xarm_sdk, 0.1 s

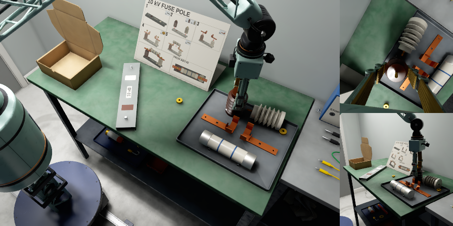R 646 -691 93, 0 0 -100, -90 -43 0, 75. Base. Camera -73 -871 918, 49 35 -80, 55 -83 -3
arm.set_servo_cartesian([645.8, -691.3, 92.7, -179.9, 0.1, -64.8])
arm.set_gripper_position(363)
base.move(0.0, 0.0, 0.0)

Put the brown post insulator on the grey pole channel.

arm.set_servo_cartesian([641.1, -685.8, 114.2, -179.9, 0.1, -64.8])
arm.set_gripper_position(292)
